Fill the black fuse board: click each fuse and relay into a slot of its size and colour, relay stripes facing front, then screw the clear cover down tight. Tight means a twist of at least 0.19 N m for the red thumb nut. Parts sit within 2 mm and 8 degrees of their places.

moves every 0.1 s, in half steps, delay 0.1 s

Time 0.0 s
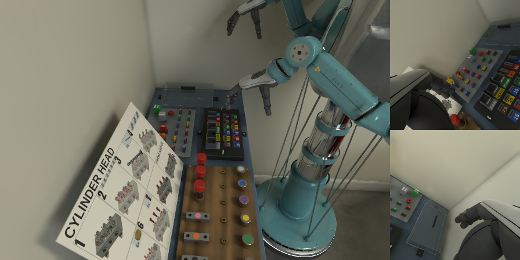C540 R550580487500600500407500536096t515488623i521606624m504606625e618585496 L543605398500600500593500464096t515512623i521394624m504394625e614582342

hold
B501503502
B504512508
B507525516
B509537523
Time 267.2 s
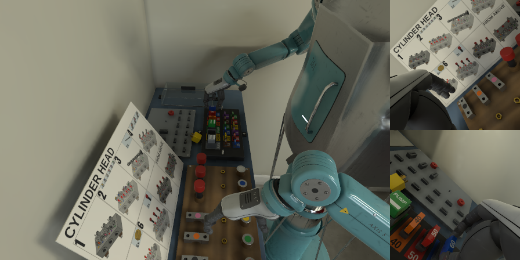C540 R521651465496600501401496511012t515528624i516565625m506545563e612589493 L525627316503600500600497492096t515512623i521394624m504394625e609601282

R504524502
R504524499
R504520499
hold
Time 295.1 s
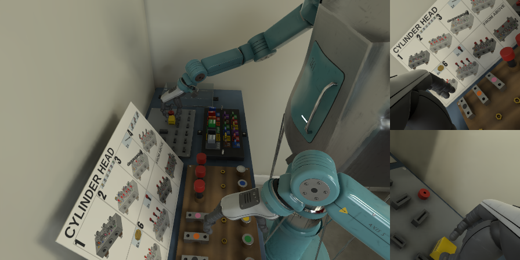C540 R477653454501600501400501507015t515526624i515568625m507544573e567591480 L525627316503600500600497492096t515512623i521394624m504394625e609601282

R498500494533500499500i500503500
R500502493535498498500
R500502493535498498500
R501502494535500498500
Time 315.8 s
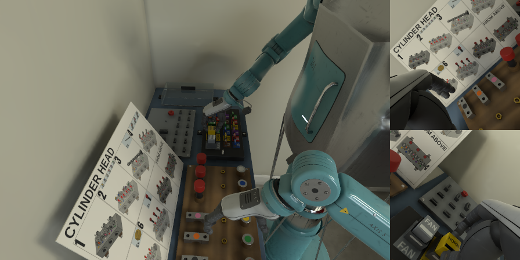C540 R519650427498600502400498508010t514530624i515566625m507545563e585595485 L525627316503600500600497492096t515512623i521394624m504394625e609601282

R506532501
hold
hold
R503510501t505532486i506468486
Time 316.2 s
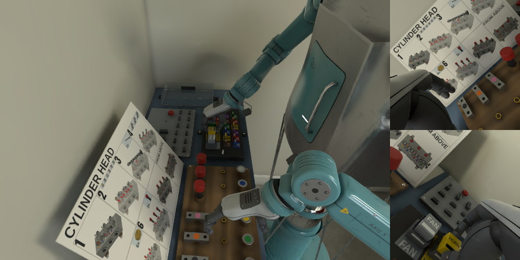C540 R519651427498600502400497508010t514530624i515566625m507545563e585595485 L525627316503600500600497492096t515512623i521394624m504394625e609601282

R500498500t501511497i501488497e491494504
R500496500t500499500i501500500e491494504
R500494500t500499500i501501500
R500488500t500499500i500502500
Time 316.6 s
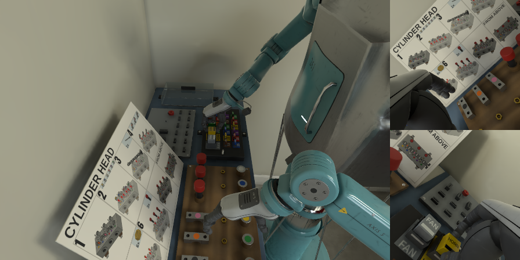C540 R519650427499600502400499508013t514528624i515567625m507545563e584594486 L525627316503600500600497492096t515512623i521394624m504394625e609602282

R498480501t500498500i500501500
R496470512t500493500i500505500m500500502
R493462525t501492500i500506500m500499505
R489468544499500498500t501494500i500504500m500500506
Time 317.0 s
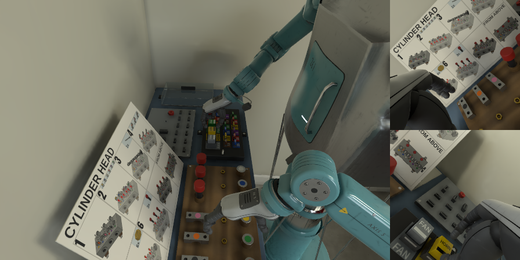C540 R518644429499600502400498508021t514522624i515572625m507545565e583592489 L525627316503600500600497492096t515512623i521394624m504394625e608601281

R483478560496500498500t501498500i500501500m500500506
R483486560m500500506
R487490548
R490494531499498498500
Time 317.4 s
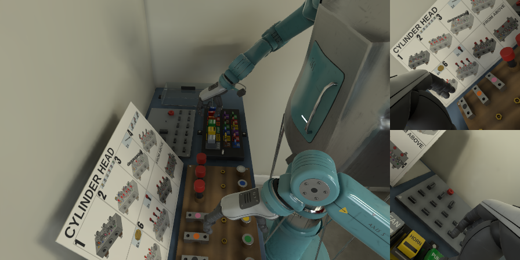C540 R515641440500600500400500508023t514520624i515574625m507544572e585585495 L525627316503600500600497492096t515512623i521394624m504394625e609601281

R494496519t501500500m499499501
R498498511500500500500
Rm500500501
hold
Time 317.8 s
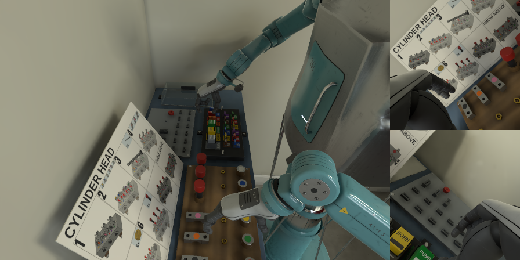C540 R514640444500600500400500507023t515520624i515574625m506544574e586582498 L525627316503600500600497492096t515512623i521394624m504394625e609601281

hold
Rt500499501i500501501m500500501
Rt500492502i501509502m499501512
Rt500481501i502520501m498509531
Rt500473499i503525499m497537547
Rt500475497i505523497m498559538
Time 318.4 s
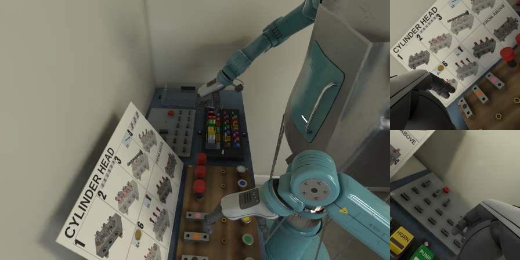C540 R514640444500600500400500507036t515513626i516583627m506544587e586582498 L525627316503600500600497492096t515512623i521394624m504394625e609601282

Rm500547519
Rm501531503
Rm501513499
Rm500507500
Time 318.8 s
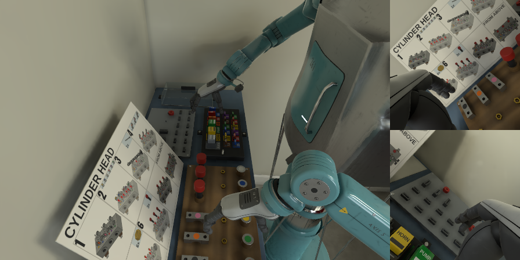C540 R514640444500600500400500507096t515488623i521605624m504599625e586582498 L525627316503600500600497492096t515512623i521394624m504394625e609601282

hold
hold
R495502511500508500500t500505501i500499500m500499500
R491502526500518500500t500512502i500494501m500493500
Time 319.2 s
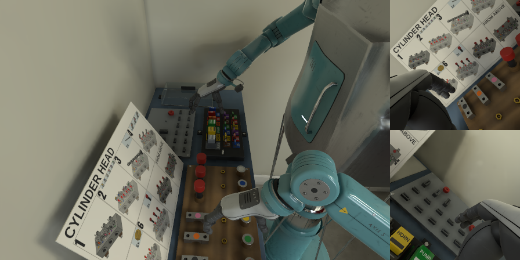C540 R514640444500600500400500507096t515488623i521606624m504606625e586582498 L525627316503600500600497492096t515512623i521394624m504394625e609601281

R486500543500530500500t500517501i500488501m500488500
R481500561501540502500t500514501i500486501m500488500
R477502576501550502500t500511500i500488500m500488500e496498501
R472502587503558501500t500511500i500489500m500488500e491500497
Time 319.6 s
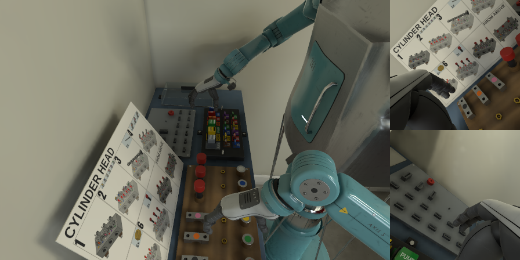C540 R511640455500600500405500532073t515505625i521592626m504594625e586582498 L525627316503600500600497492096t515512623i521394624m504394625e608602281

R468502592503562501500t500513500i500489500m500488500e487506492
R468502592501562502500t500512500i500489500m500488500e485510489
R471502592501562502500t500510500i500488500m500488500e480510485
R471502592504562502500t500509500i500488500m500488500e473510482
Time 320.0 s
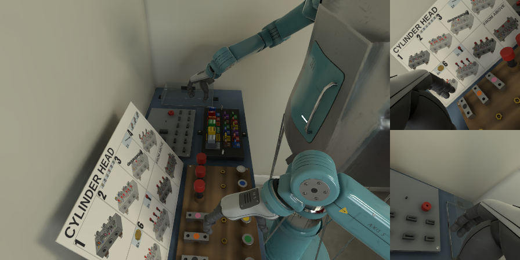C540 R504641474499600501429499571046t515518625i521578626m504580625e583583496 L525627316503600500600497492096t515512623i521394624m504394625e609601281

R471502592504562502500t500509500i500487500m500488500
R470502591503562501500t500502499i500497499m500498499
R468500592503562501500t502517495i500488497m500494498
R471502588503560501500t500503500i500497500m500496500
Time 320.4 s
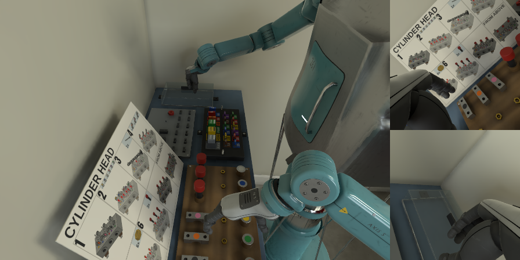C540 R498641494500600502469498595027t515526624i521567625m504569625e574585491 L525627316503600500600497492096t515512623i521394624m504394625e609601282

R479502568503550501500m500496501
R486502543503536501500t499496502m500497501
R491506526502518503500t501513496i500490497m500496498
R494508516501506502500t500501500i501500500m500499500
